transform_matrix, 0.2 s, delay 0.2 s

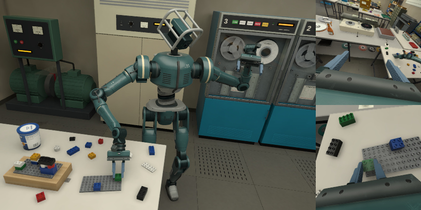R 552 -379 34, 61 -5 -79, -7 -100 1, 30. L 330 356 513, 80 -42 -43, -45 -89 3, 110. Base. Camera 1333 -388 818, -87 20 -44, 19 98 7
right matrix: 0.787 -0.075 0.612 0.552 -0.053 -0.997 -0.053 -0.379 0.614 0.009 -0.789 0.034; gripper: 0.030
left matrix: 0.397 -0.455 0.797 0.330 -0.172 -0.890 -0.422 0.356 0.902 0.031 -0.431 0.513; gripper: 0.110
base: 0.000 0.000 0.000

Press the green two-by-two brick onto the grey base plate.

right matrix: 0.787 -0.071 0.613 0.551 -0.050 -0.997 -0.052 -0.377 0.615 0.010 -0.789 0.029; gripper: 0.000
